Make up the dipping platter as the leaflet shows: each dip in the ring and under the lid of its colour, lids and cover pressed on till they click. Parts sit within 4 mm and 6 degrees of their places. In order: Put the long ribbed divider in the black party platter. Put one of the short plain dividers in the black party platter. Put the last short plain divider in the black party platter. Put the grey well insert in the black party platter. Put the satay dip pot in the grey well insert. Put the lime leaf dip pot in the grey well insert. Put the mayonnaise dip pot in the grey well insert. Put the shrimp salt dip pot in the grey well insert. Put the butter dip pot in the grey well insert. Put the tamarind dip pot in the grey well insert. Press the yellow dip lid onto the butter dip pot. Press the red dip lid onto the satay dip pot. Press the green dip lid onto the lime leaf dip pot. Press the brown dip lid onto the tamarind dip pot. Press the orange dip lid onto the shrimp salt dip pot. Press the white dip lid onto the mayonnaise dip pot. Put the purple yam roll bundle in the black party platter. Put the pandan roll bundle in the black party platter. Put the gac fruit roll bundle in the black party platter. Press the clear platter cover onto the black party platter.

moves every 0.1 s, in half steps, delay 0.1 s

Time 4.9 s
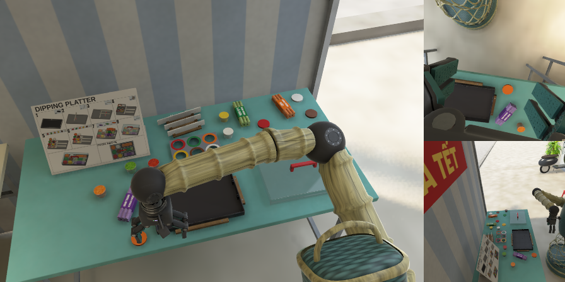C548 R459736377501600500401501490112e572689418

hold
R500498500
R500490500e500492500
R500482500e500482500
R501474498e500472500
R501468498e500466500
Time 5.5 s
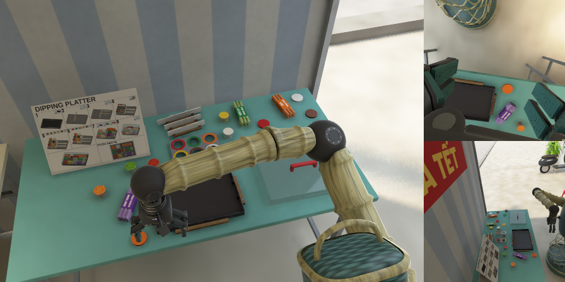C548 R459734377501600500401501490112e572686418

R500460500e500460500
R500454500e500458500
R500446500e499454497
R500452500e499456497
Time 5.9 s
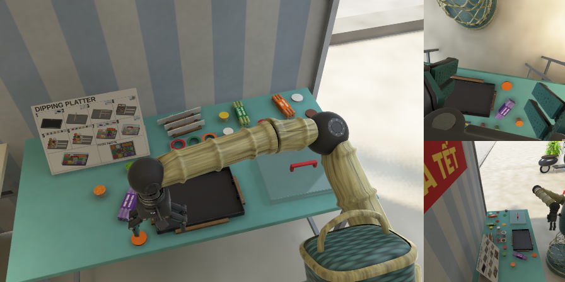C548 R459726377501600500401501490112e572679418

R500460500e500460500
R500462500e500460500
R500458500e500458500
R501458498e500460500
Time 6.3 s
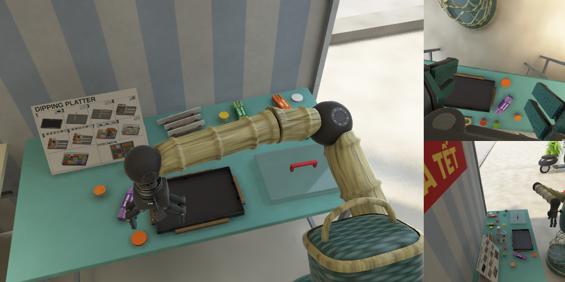C548 R459716378501600500401501490112e572670417

R500460500e500460500
R500464500e500462500
R500462500e500462500
R500462500e500462500
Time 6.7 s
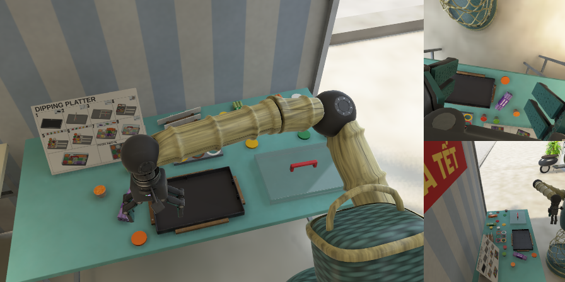C548 R459706377501600500401501490112e572659417

R500460500e500460500
R500458500e500458500
R500458500e500460500
R500460500e500462500
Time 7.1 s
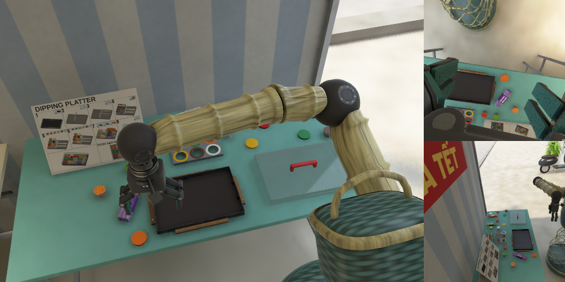C548 R459698378501600500401501490112e572652417

R501462498e500462500
R501462498e500462500
R498462499e500462500
R498464499e499462502
